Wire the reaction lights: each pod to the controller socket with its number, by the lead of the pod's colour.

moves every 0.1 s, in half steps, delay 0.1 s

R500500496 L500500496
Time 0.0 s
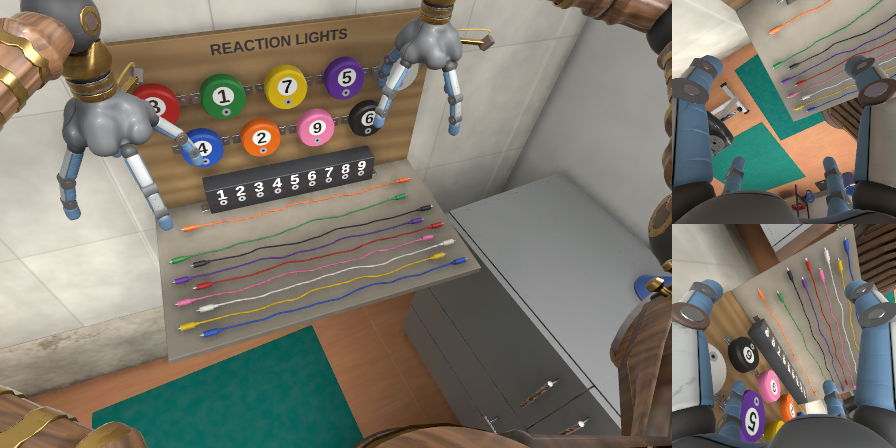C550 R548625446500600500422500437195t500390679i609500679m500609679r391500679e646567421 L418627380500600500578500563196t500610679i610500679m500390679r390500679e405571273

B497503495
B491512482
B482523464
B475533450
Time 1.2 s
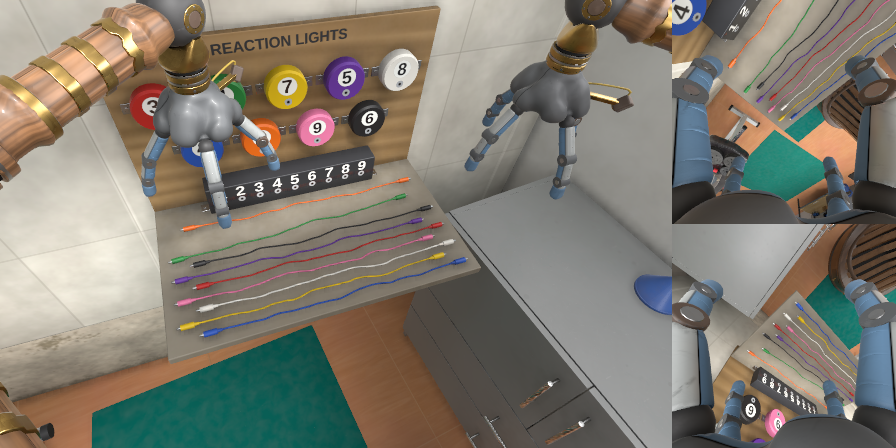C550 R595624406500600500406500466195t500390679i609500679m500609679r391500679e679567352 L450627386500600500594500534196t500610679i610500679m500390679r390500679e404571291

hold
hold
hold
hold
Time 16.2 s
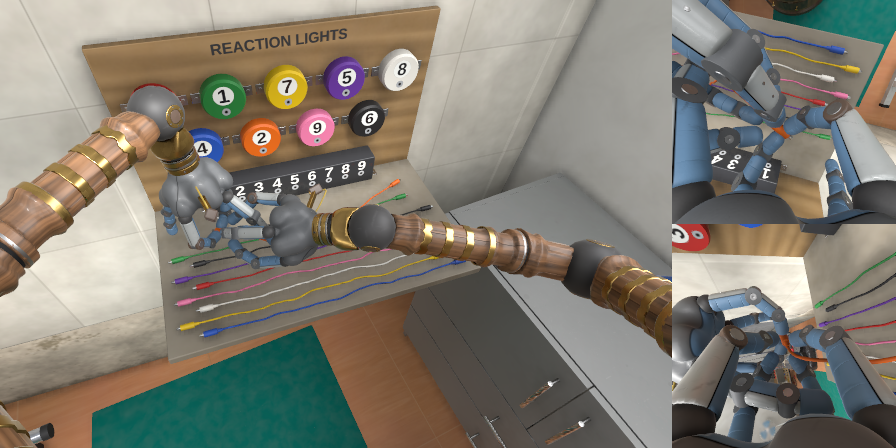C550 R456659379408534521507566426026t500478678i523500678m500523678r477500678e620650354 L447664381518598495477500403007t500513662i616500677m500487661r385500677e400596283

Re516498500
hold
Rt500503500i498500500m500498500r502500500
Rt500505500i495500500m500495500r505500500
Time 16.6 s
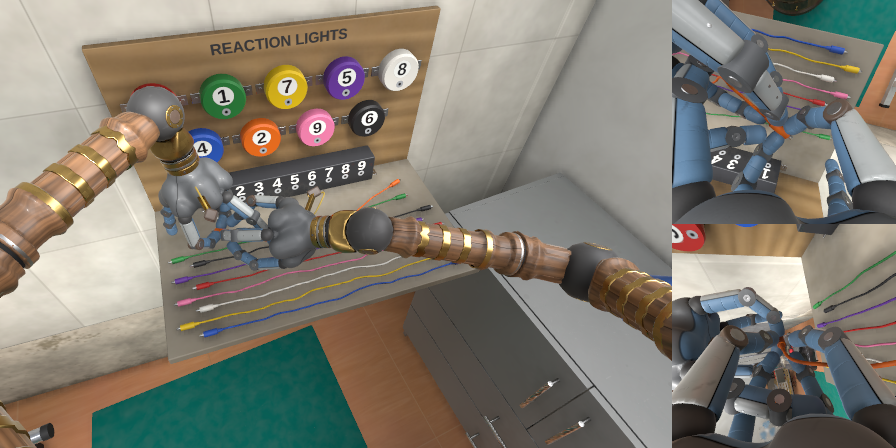C550 R455660379409534522507566426026t500477679i522500679m500522679r478500679e620650354 L447664381518598495477500403007t500513662i616500677m500487661r385500677e400597283

Rt500506500
Rt500505500i495500500m500495500r505500500
Rt500505500i495500500m500495500r505500500
Rt500506500i495500500m500495500r505500500
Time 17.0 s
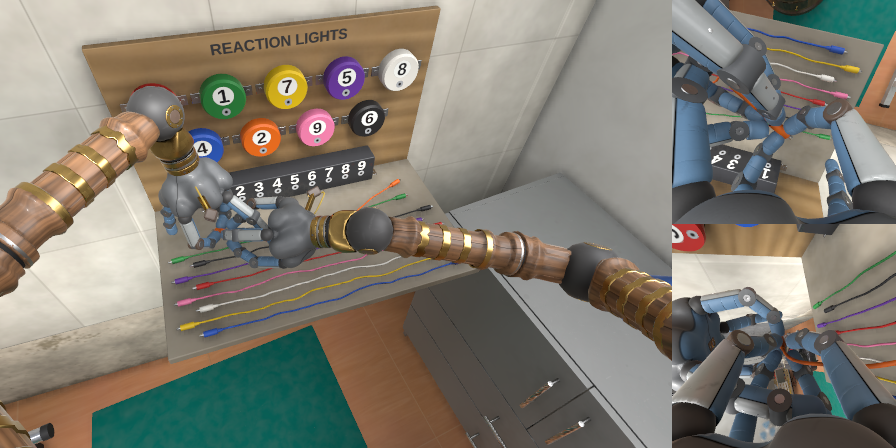C550 R455660379409534522507566426013t500484679i517500679m500517679r483500679e620650354 L447664381518598495477500403007t500513662i616500677m500487661r385500677e400596283

R498502497t500505500i495500500m500495500r505500500
Rt500501500i494500500m500494500r506500500
Ri494500499m500494499r506500499
Ri493500499m500493499r507500499
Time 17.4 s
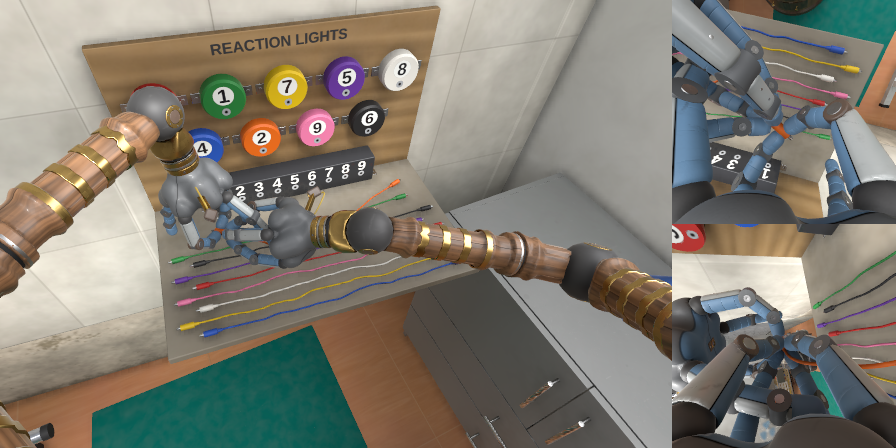C550 R455660379409534522507566426005t500487680i512500680m500512680r488500680e620651354 L447664381518598495477500403007t500513662i616500677m500487661r385500677e400597283

Rt500506497i494500496m500495496r506500496
Rt500510496i490501494m500490494r510500494
Rt500512494i485501491m500487491r514501491
Ri486500492
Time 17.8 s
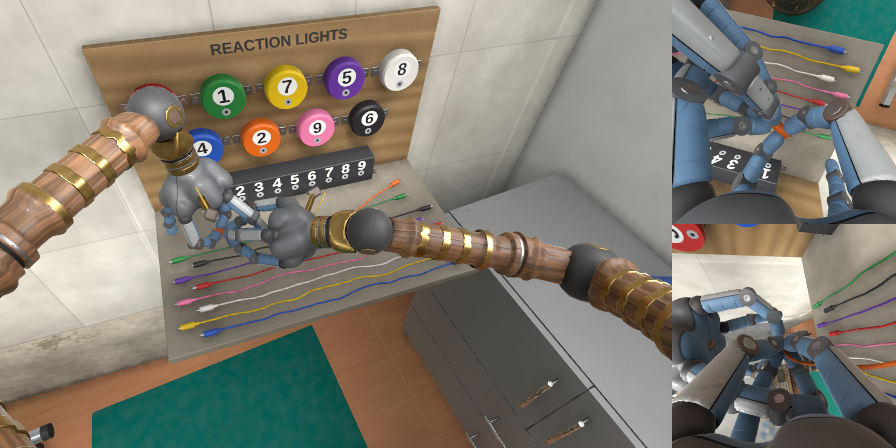C550 R455660379408534522507566426002t500489679i511500680m500511679r489500680e620651354 L447664381518598495477500403007t500513662i616500677m500487661r385500677e400597283

hold
R495502496
hold
hold
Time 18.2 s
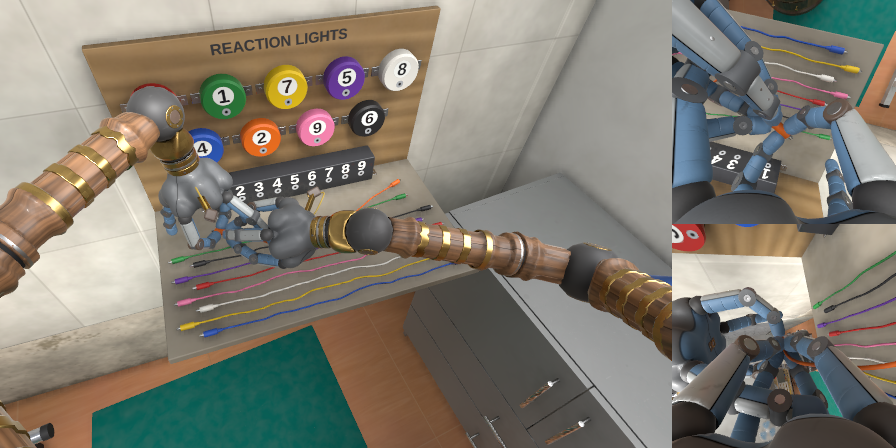C550 R455660379408534522507566426001t500489679i511500680m500511679r489500679e619651354 L447664381518598495477500403007t500513662i616500677m500487661r385500677e400597283

R496502498
hold
hold
Lm500509494
Lt500497498m500505497
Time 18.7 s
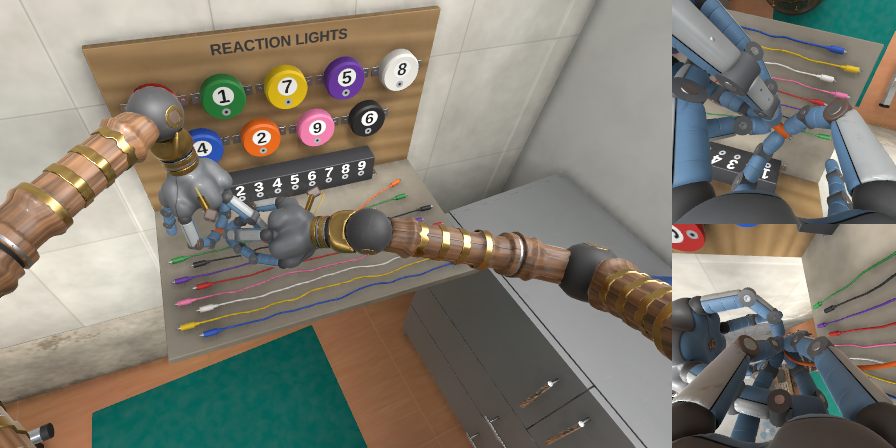C550 R455660379408534522507566426001t500490679i511500680m500511679r489500679e619651354 L447664381518598495477500403007t500513662i616500677m500487661r385500677e400597283

Lt500501500m500501500
Lm500499500
Lt500501499m500498499
R496500498 Lt500502499m500497499
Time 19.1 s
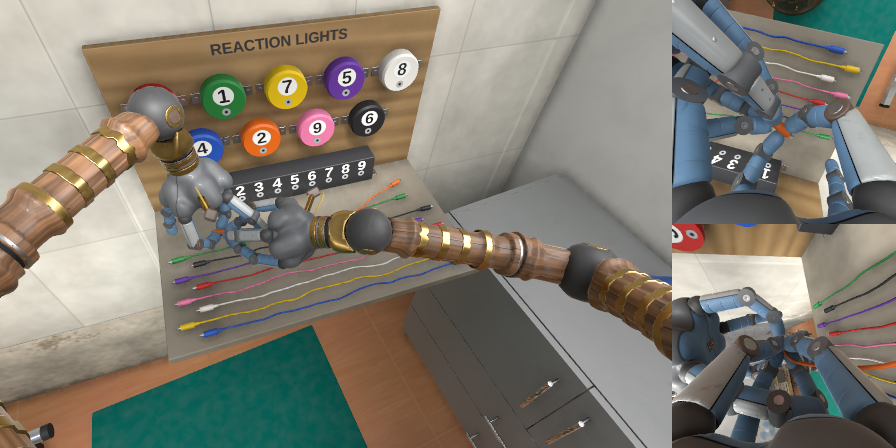C550 R455661379408534522507566426001t500490679i511500680m500511679r489500679e619651354 L447664381519598495477500403010t500515663i616500677m500486662r385500677e400597283

Lt500503500m500496500
Lt500503500
Li504500498r496500498
L493500497i516500492m500499501r485500492
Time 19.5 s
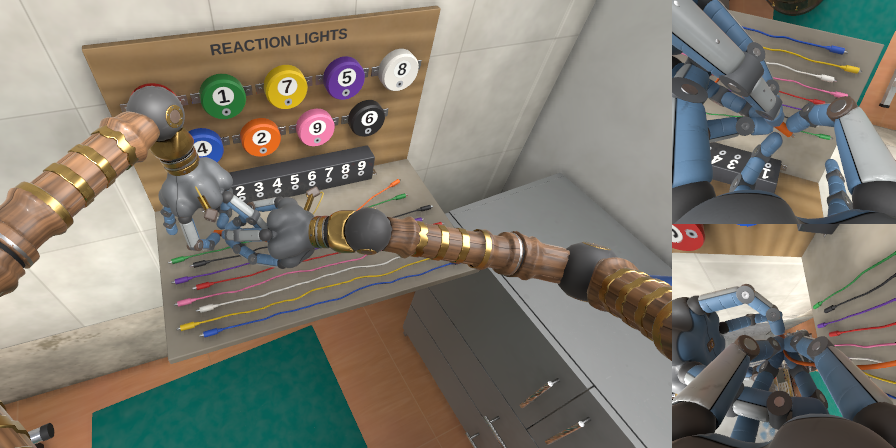C550 R455660379409534522507566426001t500490679i511500680m500511679r489500679e619650354 L447664381519598495477500403017t500518662i616500677m500482661r385500677e400596283

L486496499t500501501i520500488m500499501r483500491
L472482503i519500488m500498501r479500487
L456464508i515500489r483500488
L445446509i510500492r488500491e505456516
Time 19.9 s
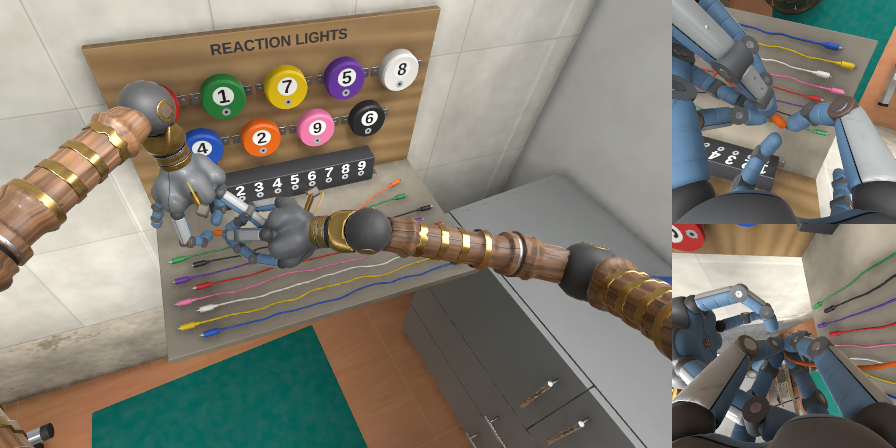C550 R455660379409534522507566426001t500490679i511500680m500511679r489500679e619650354 L443661382518598495477500403019t500519663i637500665m500481662r364500665e399596283

L442434504i506500495
R499504498499502498500 L441438486500494504500r497500497
R499510503500508496500 L443456462500488507500i502500498
R498518508498518492500 L443476436501482509500e473474451
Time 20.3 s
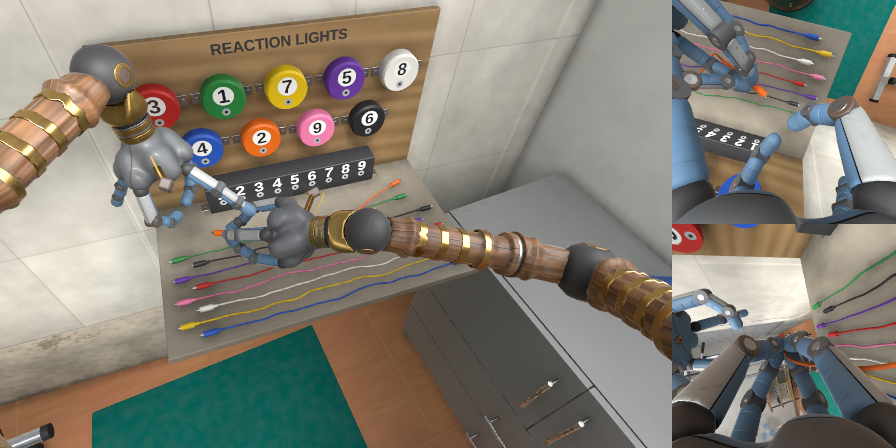C550 R455661379409535523507566425001t500490679i511500680m500511679r489500679e619651354 L430648381517598496480499402020t500519663i645500658m500480663r355500658e397588281

R499526514497528490500e483552456 L444492414500478512500e467478433
R501532518497534490500e475564447 L445500404500474512500e468482426
R502536520498536492500 L446504406500474512500e472486426
R502534522500538496500 L449500410500474512500
